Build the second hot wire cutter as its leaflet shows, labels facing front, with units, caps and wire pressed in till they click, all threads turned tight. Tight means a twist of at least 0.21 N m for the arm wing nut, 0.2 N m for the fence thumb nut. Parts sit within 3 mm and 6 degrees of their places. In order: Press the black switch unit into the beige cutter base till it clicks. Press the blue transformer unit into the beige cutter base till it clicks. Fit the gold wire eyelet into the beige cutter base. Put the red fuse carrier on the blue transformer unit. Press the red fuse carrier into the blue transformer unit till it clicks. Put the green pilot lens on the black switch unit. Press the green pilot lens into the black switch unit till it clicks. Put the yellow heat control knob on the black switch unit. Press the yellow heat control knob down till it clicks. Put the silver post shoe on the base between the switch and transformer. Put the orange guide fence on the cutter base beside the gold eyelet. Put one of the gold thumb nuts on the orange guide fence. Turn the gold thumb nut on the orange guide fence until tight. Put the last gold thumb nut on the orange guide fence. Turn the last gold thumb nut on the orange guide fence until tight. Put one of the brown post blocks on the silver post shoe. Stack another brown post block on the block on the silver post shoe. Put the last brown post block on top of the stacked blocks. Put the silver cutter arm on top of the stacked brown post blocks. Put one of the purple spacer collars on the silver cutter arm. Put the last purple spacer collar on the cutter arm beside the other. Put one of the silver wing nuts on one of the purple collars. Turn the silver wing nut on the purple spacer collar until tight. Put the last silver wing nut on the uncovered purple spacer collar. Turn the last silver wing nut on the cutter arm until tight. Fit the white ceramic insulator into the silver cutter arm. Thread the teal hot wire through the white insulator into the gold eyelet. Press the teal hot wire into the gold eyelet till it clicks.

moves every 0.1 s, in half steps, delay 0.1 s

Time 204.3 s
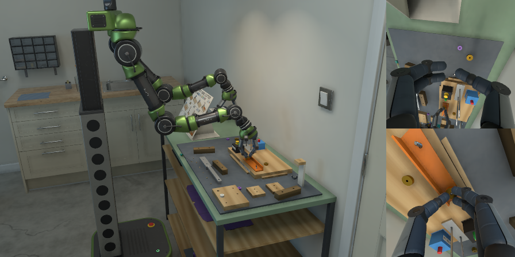C520 R567676641502600499402502520004t500489645i512510647m488510646e463629638 L547649729485599496595515528015t500516630i512485631m488484630e455615735

R496510501500606500500
R496510499498620500500
R496508499498622500500i500502501
R496508499498624500500t500501500i500503501
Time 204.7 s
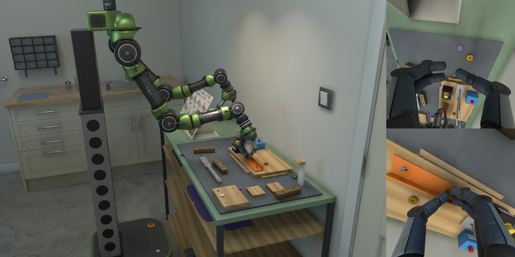C520 R566676641501600499430501572004t500488646i512508646m488509646e467627640 L547649730485599496595515528015t500516630i512485631m488484630e456615735

R496508499498624500500m500501502
R496508499498624500500i500504502
R494508499498624500500t500502500
R493506497498616500500i500505502m500502502
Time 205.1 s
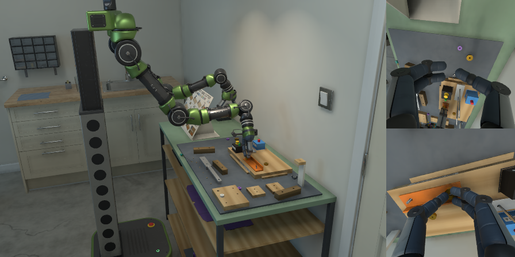C520 R566676641501600499496501600004t500488646i512508646m488509646e478620644 L547649730485599496595515528015t500516630i512485631m488484630e456615735

R493496497496582503500
R493488497496538503500i500505502
R496486499498476502500t500502499i500504502
R498488498500426500500t500501499i500501501m500501501
